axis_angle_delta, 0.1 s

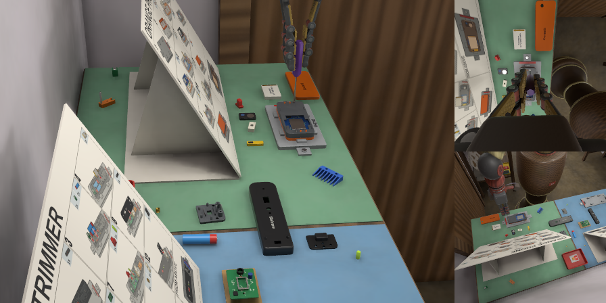R 335 -447 921, 0 0 -100, -98 19 1, 14. Base. Camera 839 571 1418, -29 -80 -53, -94 33 2

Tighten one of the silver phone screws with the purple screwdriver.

position: -0.2 0.2 -0.2; rotation: 0.00 0.00 -1.00 29.8; gripper: 0.5
base: 0.0 0.0 0.0
